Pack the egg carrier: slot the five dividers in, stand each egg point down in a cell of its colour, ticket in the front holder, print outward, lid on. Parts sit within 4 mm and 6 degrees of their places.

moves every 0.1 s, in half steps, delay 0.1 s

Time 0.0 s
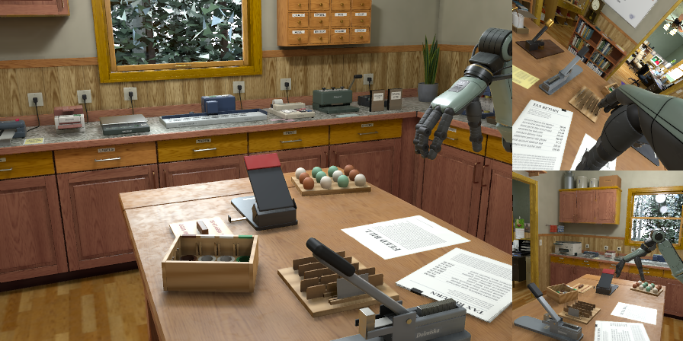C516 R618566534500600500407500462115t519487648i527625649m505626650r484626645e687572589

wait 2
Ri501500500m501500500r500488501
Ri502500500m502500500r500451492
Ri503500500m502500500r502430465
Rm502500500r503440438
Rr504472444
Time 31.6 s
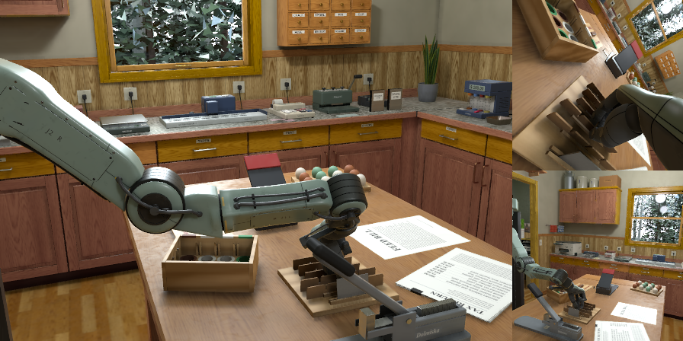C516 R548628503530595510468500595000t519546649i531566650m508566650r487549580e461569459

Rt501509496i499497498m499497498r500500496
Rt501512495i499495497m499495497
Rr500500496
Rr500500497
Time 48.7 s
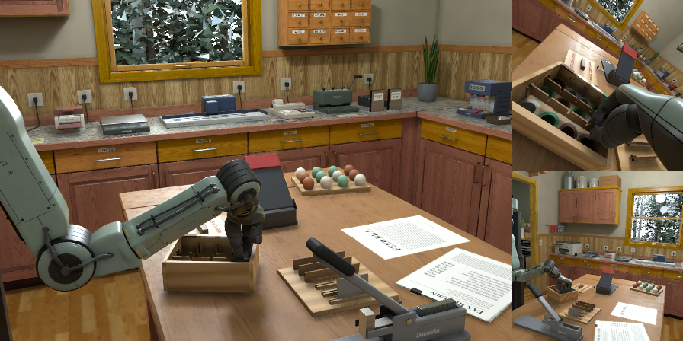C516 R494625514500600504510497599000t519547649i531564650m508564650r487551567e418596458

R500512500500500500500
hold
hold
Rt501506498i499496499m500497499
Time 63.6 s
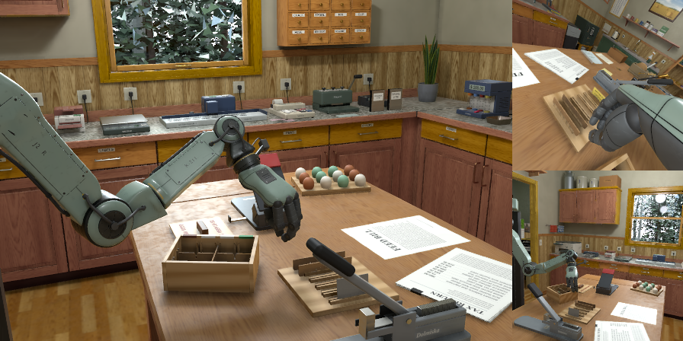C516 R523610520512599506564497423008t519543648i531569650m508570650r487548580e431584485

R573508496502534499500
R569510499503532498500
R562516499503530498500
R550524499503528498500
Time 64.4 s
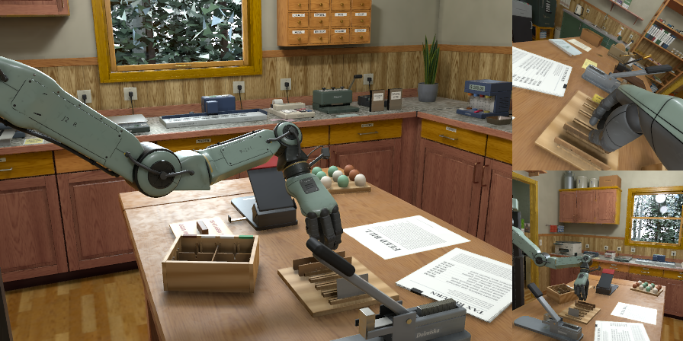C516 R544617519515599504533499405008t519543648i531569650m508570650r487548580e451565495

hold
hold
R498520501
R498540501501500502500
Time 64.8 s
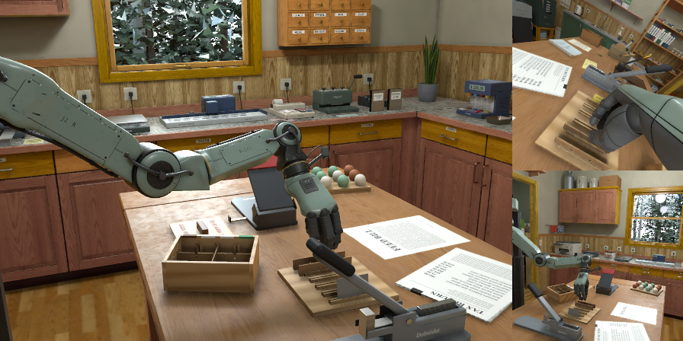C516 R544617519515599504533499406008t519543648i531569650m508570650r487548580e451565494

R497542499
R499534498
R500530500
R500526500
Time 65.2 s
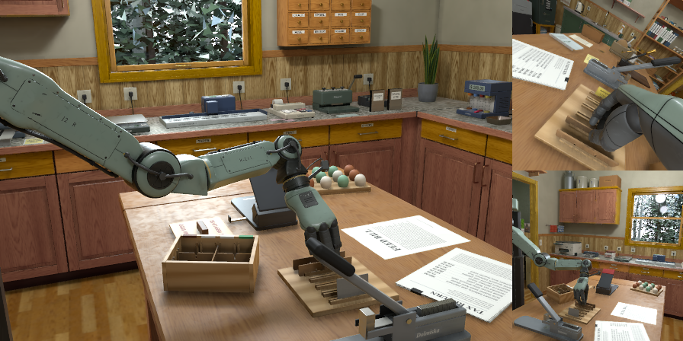C516 R543626519514599504533499406008t519543648i531569650m508570650r487548580e451565494

R500514500
hold
R500500500
Rt500501500i500499500m500498500
Rt500504500i500495500m500495500
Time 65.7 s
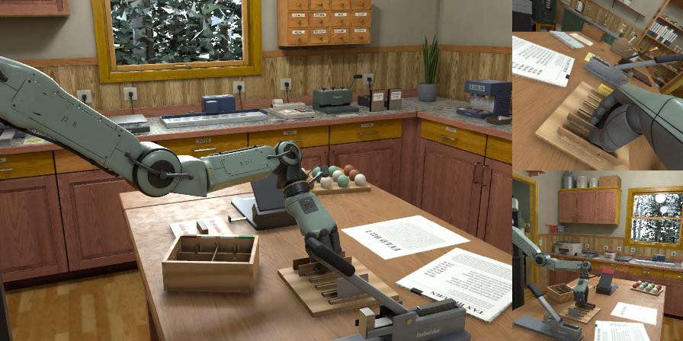C516 R543629519515599505533499406008t519543648i531569650m508570650r487548580e451564495

Rm500495500
Rt500504500i500495500m500494500
Rt500499500i500499500m500499500
Rt500504498i499498499m500497498r500500499
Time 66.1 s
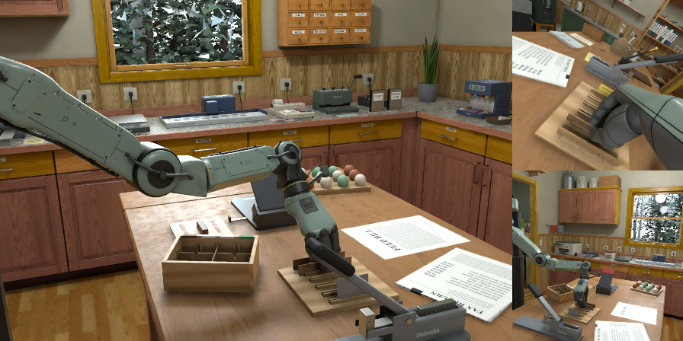C516 R543629519515599504533499406001t520546649i531565650m508566651r487548580e451564495

Rt501509497i499497498m499496497r500500496
Rt501511496i499496498m499495497
Rt501510497r500500496
R500494500i499495498r500500497
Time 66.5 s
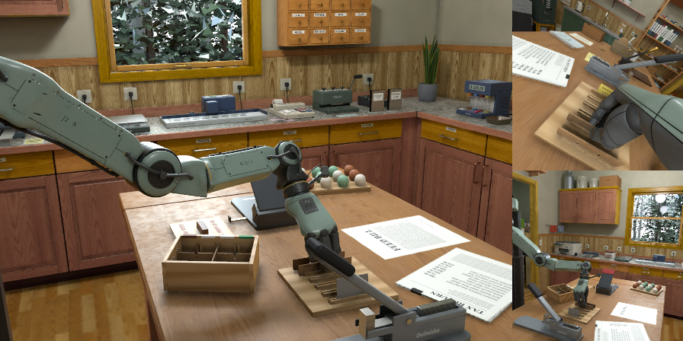C516 R543629519515599505533499406000t520548648i531565650m508565650r487549577e451564494

R500468500r500500497
R499440498r500500497
R494426499500496500500m500495498r500501497
R490428500500492500500
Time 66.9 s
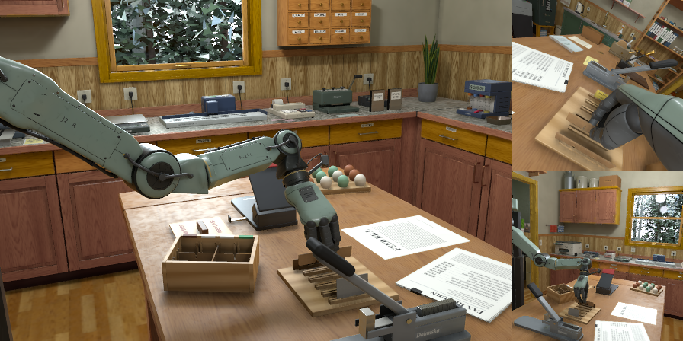C516 R543620519515599505533500406000t519547648i531565649m508565650r487549573e450565494

R471450500497484499500r500501497
R452472501497478499500
R441484502497476499500r500501497
R431486501497472499500
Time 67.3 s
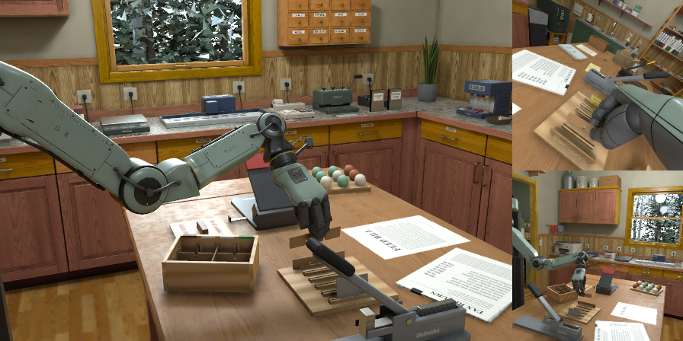C516 R536610519515599506545499411000t519547648i531565649m508565650r487550569e444572492

R423492502498468501500
R418496500498466501500r500501499
R412498502497464499500
R407498503499462498500
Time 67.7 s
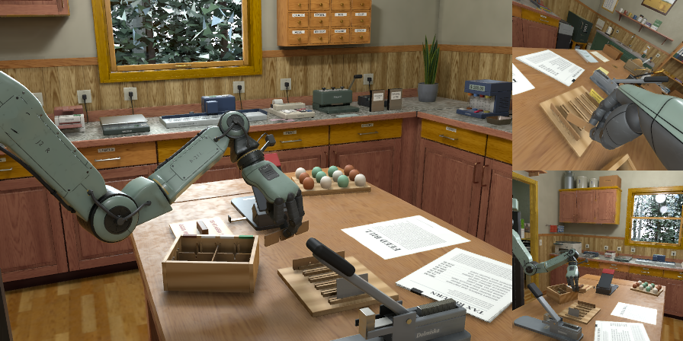C516 R519608520514599508566497425000t519547648i531565649m508565650r487551568e429584485

R407500503499462498500
R409502502497462499500
R409502502497462499500
R407504503500462500500
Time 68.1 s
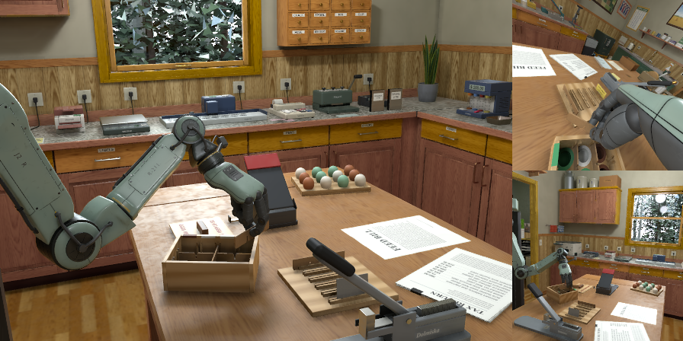C516 R498607521513599510584495447000t519547648i531565649m508565650r487551567e413594475

R407504503500462500500
R410506503499462498500
R410508503500462500500
R417512503500464500500
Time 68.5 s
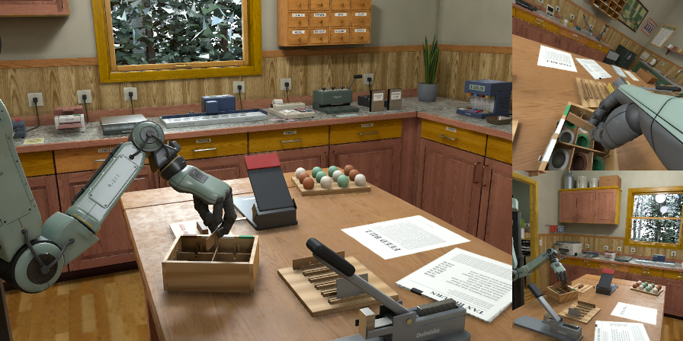C516 R476608521511599513597493476000t519547648i531565649m508565650r487551567e395600459

R429518503500468500500
R455516502500480500500
R484508501
R499502503501498502500
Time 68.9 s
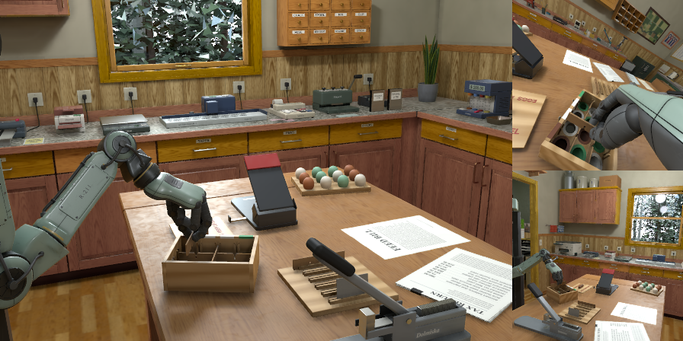C516 R465611522509598515599492492000t519547648i531565649m508565650r487551567e388601450

R503502501
hold
hold
R498502501503500501500
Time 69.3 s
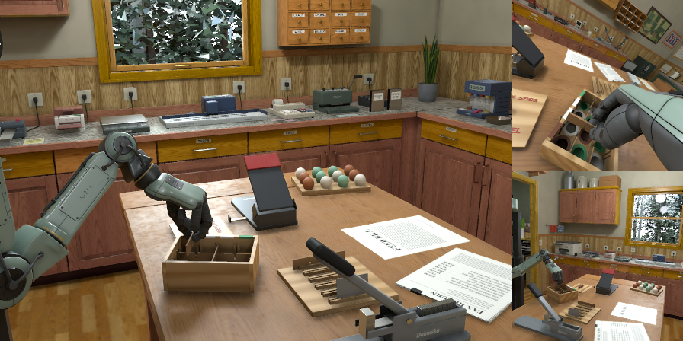C516 R466611522509598515599493492000t519547648i531565649m508565650r487551567e388601450

R498506504506500501500
R499510503509500499500
R499512498511500498500
R497510492509500499500
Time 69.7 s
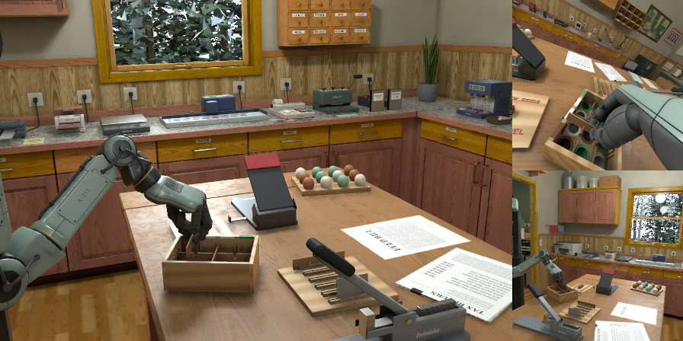C516 R465613522509598520599493492000t519547648i531565649m508565650r487551567e387601448

R499506488
R500504493498500501500
R500506500494500502500
R501506504493500500500
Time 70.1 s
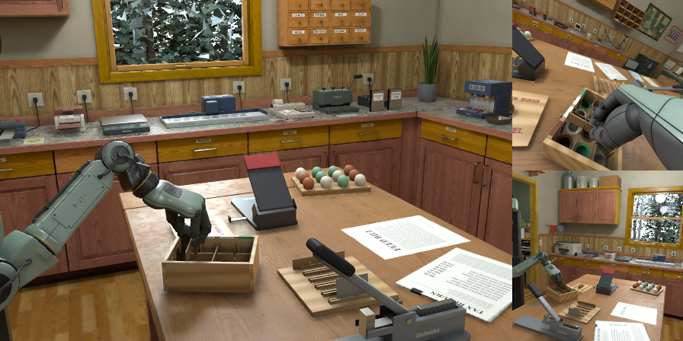C516 R465614521508597522599493492000t520547648i531565649m508565650r487551567e384600445

R501504502492500498500
R499508503493500500500
R501514504494500502500
R501512504496500501500
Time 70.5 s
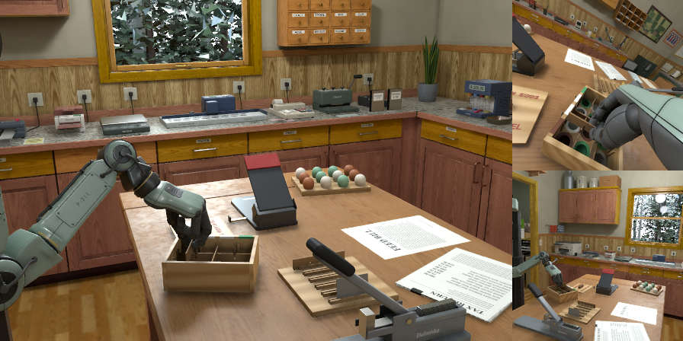C516 R465616522509598516599493492000t520547648i531565649m508565650r487551567e386601447

hold
hold
hold
R500512500494504502500
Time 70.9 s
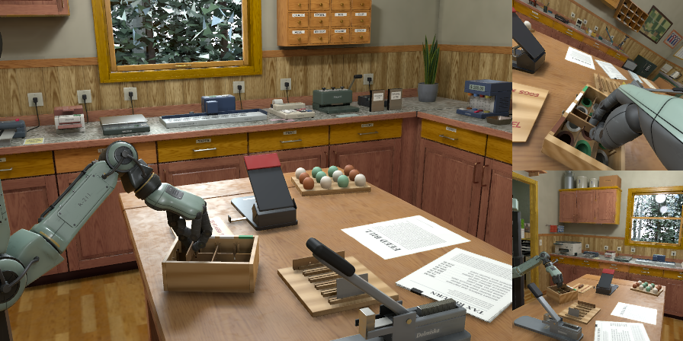C516 R465617522509599515599493492000t520547648i531565649m508565650r487551567e386601447

R501526502489506502500
R501526502491504501500
R500522500i499496499m499494497
R499520498
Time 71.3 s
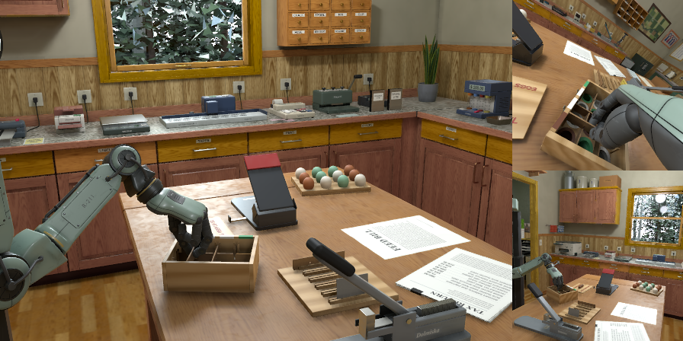C516 R465622522508599509599493490000t519547648i531565649m508565650r487551567e387601449

R499520498
R500520500
R500520500
R499514498
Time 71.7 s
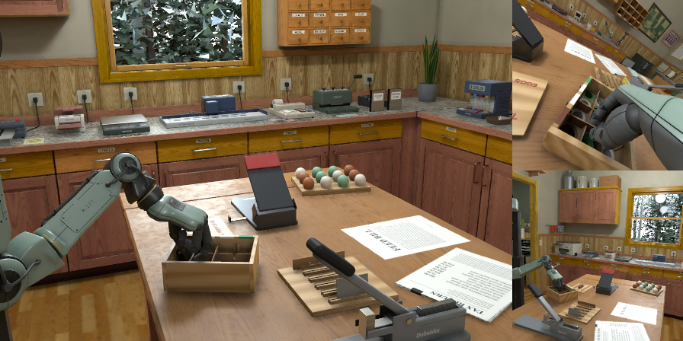C516 R465626522508599509599493490000t519547648i531565650m508565650r487551567e386601448

hold
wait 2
Rt500506498i499497499m500495498
Rt500502499i500499499m500498499
Rt500499500i500501500m500501500
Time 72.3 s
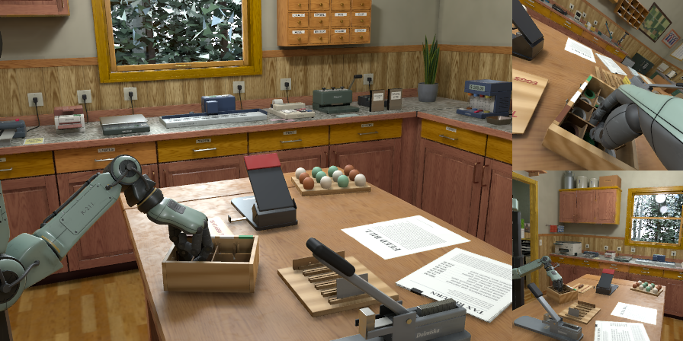C516 R465627522508599509599493490000t519547648i530565650m508565650r487551567e386601447

hold
Rt500499500i500501500m500501500
Rt500499500i500501500m500501500
Rt500497500i500503500m500503500
Rt500496500i500504500m500504500
Ri500504500m500504500r500499503
Rr500499506
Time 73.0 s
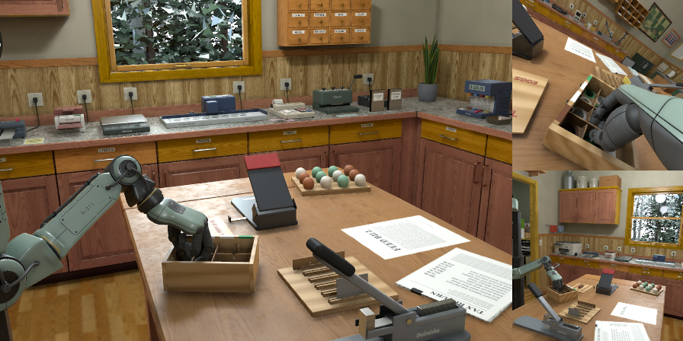C516 R465627522508599509599493490006t519543648i531568650m508569650r487551567e386601447

R500494500t501499501r500499506
R500468500i500501501r500499507
R503442501500498500500i500499501m500498500r500498507
R516436501498486501500t500502500i500499500
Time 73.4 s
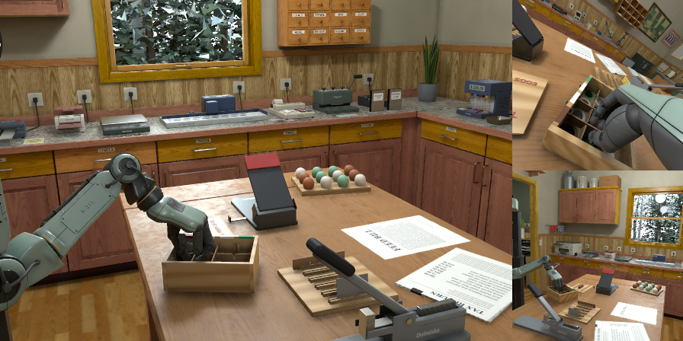C516 R465622522508599509599493490011t520541649i531571650m508571650r487550575e387601449

R530444501495472503500t500507498i500497498m500496498r500499501
R551460504494460502500t500501500i500499500m500500499r500500501
R567478505493450500500m500501500
R577488506493444500500i500501501
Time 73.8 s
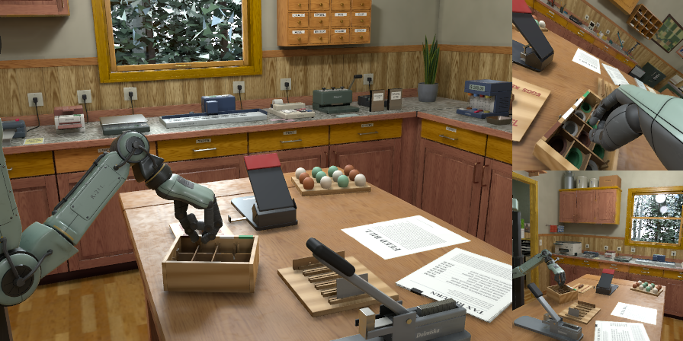C516 R472612522505600507599494509004t520545648i531569649m508568649r487548579e391600454

R578492507494444499500
R577496506494444499500
R577498506493444497500
R577498506495444496500
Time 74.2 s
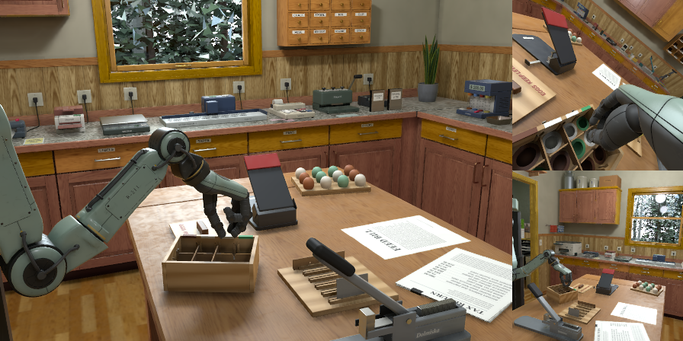C516 R488610524502600503587496550008t520543649i531570650m508570650r487548580e403599460

R577500506495444496500
R577500506495444496500
R574500505495444493500
R574502505495446493500
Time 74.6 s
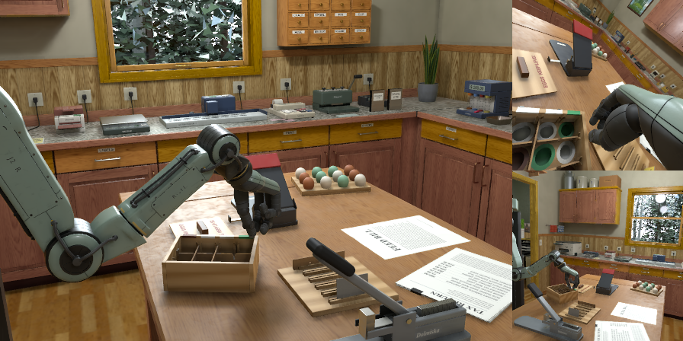C516 R505610525504600500558498582008t520543649i531570650m508570650r487548580e421594465

R574502505495446493500
R573502504498446494500
R568504504498448494500
R563506503498454494500
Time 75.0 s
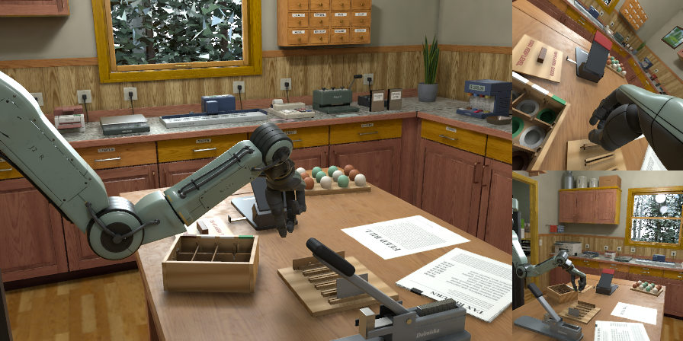C516 R523611526509600500514499599008t520543649i531570650m508570650r487548580e445581469

R556508503500458493500
R550510502500460493500
R543514502498464494500
R537520501499468496500
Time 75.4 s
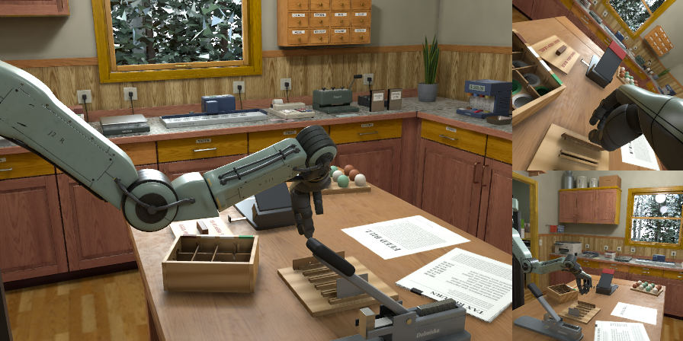C516 R534612527513599502486500599008t520543649i531570650m508570650r487548580e456571471

R527520501501474494500
R514510500501486497500
hold
hold
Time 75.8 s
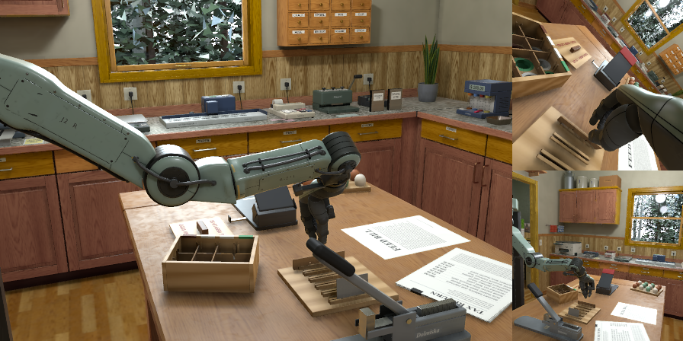C516 R541616527514599505467500594008t520543649i531570650m508570650r487548580e465561473

hold
R497522499
R496544498499500498500
R496546498
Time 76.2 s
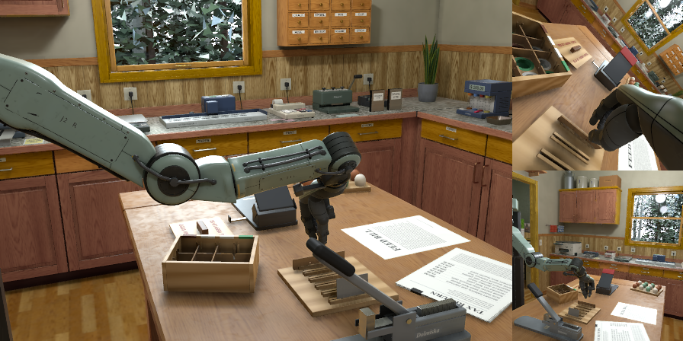C516 R540619527514599504467501594008t520543649i531570650m508570650r487548580e464562473

R497538499
R498532501502500499500
R500528500
R499516498
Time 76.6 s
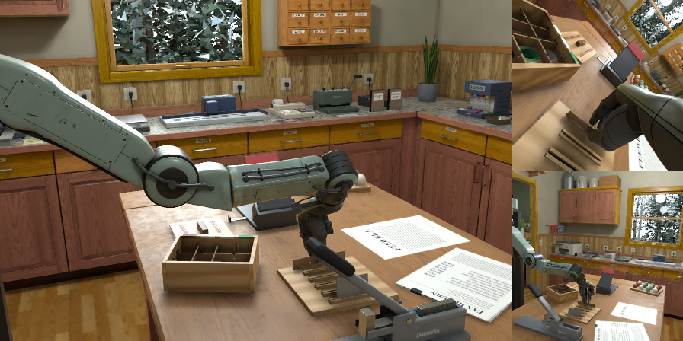C516 R540628527515599505467501594008t520543649i531570650m508570650r487548580e464562472

R500504500
hold
Rt500502500i500497500m500499500
Rt500505500i500494500m500495500
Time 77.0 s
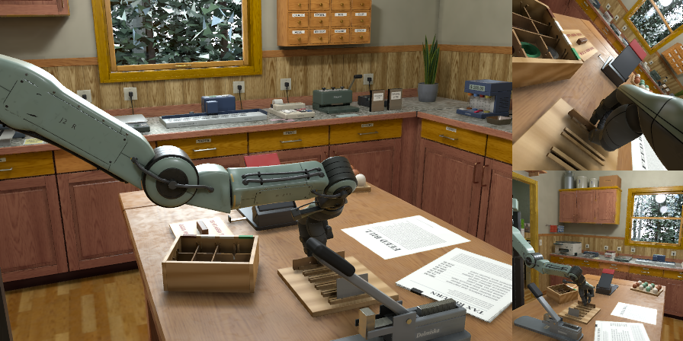C516 R540629527515599505467501594008t520543649i531570650m508570650r487548580e464562472

Rt500505500i500494500
Rt500505500i500494499m500495500
Rt500501500i500498499m500498500
Rt500505498i499497499m500499499r500500499
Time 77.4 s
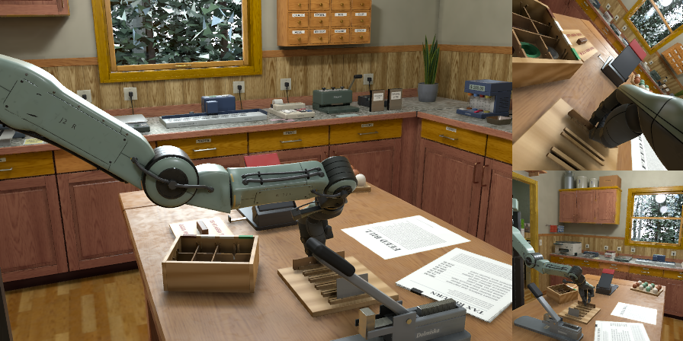C516 R540629527515599505467501594000t520546649i531565651m508565650r487548580e464562472

Rt501510496i499495498m500497498r500500497
Rt501513495i498493497m500496497r500500496
Rt501511496
R499494498i498493498r500500497
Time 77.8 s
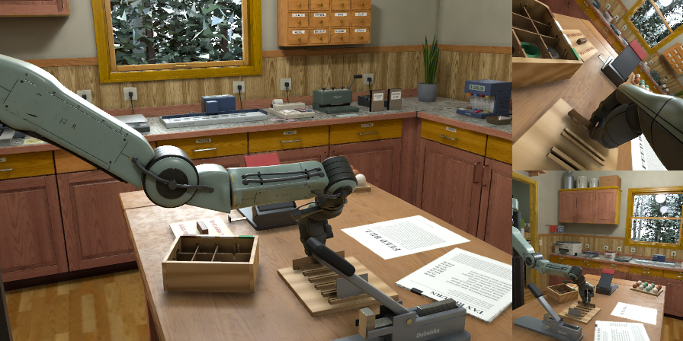C516 R540629527515599505467501594000t520547648i531564650m508565649r487548576e464562472

R499470498r500500497
R500442500r500500497
R500428500500504500500r500501497
R496432501500510500500r500501497
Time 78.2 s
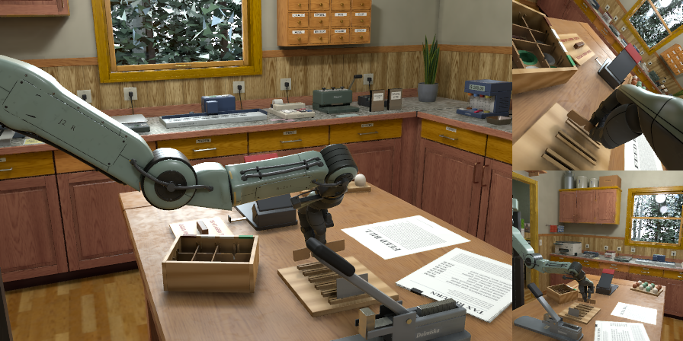C516 R540620527516599505467501595000t519547648i530564650m508565649r487548573e463563472

R484452499501522502500
R474472498501532502500r500501497
R469482497501538502500
R463486496501544502500
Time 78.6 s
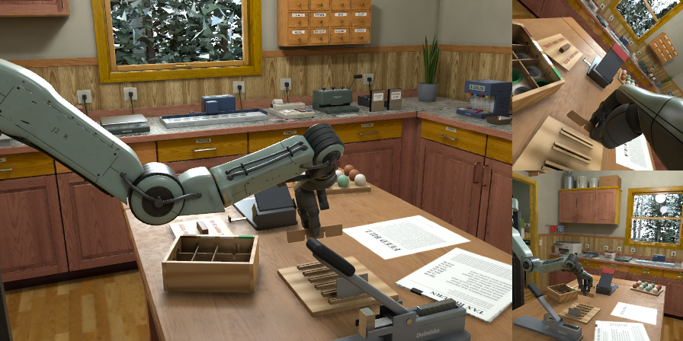C516 R536611527516599502486500599000t519547648i530564650m508565649r487550569e457570471

R456490496503548501500r500502498
R451494495502550499500
R448496495500554500500
R446498496501556502500
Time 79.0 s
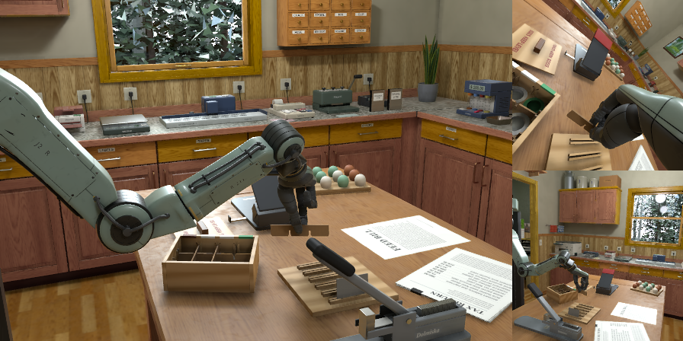C516 R526608525516599497523499597000t519547648i530564650m508565649r487552567e442582469

R448498495502556499500
R448500495502556499500
R446500496502556499500
R446500496500556500500
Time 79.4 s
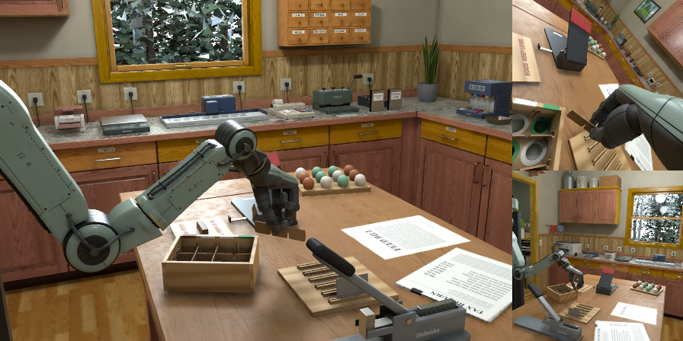C516 R514608524514599493562497579000t519547648i530564650m508565649r487552567e426591467

R446502496500554500500
R448504495500556500500
R448504495500556500500
R448504495499556498500
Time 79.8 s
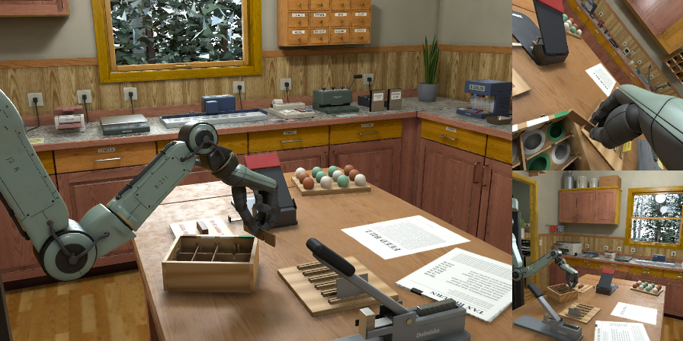C516 R503608522511599488589496546000t519547648i530564650m508565649r487552567e413596467

R449506496499556498500
R452512497500554500500
R456518496500552500500
R472516498498536501500
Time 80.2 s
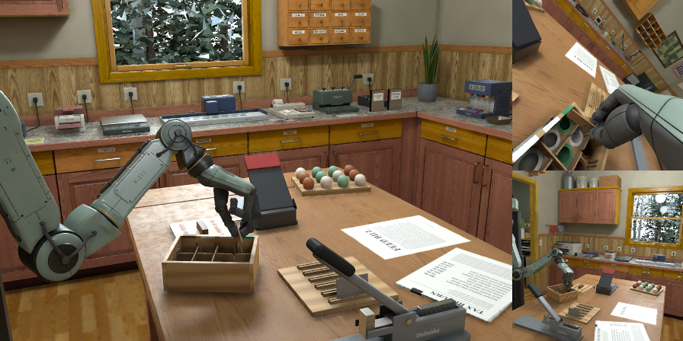C516 R492610521507599486600494506000t519547648i530564650m508565649r487552567e406597469

R488508501498516501500
R498502501
hold
hold
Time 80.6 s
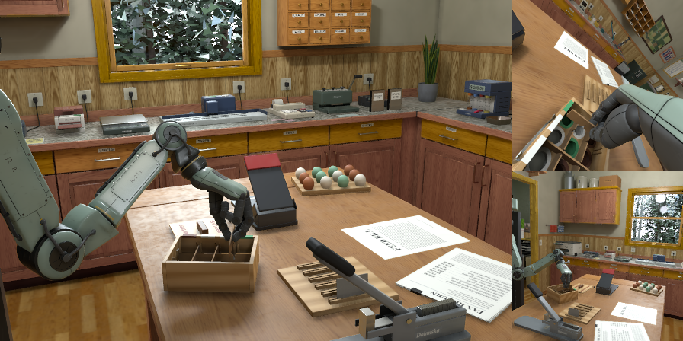C516 R489611521505599485600494494000t519547648i530564650m508565649r487552567e405597470

R501502502502502499500
R499504503509508496500
R500508500514508495500
R501510497513504498500
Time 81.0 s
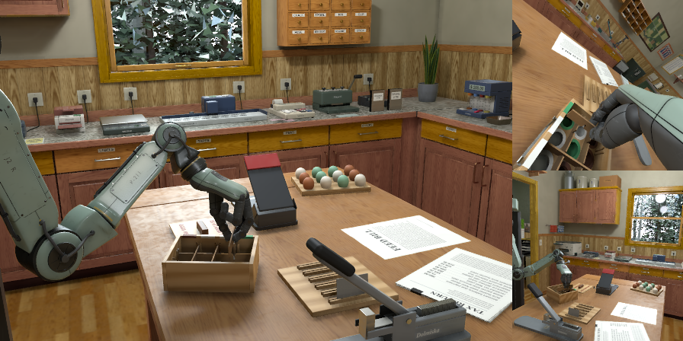C516 R489612521506599489599492490000t519547648i530564650m508565649r487552567e405597469

R500508493509502499500
R499506491
R499506496500500500500
R500506500496500501500
